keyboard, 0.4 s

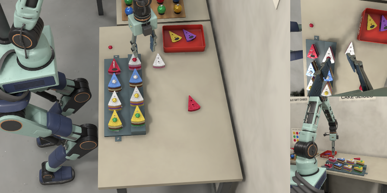R -27 1250 1108, 1 100 0, 91 -1 41, 61. Base. Camera 1365, -1 82 57, 100 2 0

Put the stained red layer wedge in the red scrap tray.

> a82 f1 s17
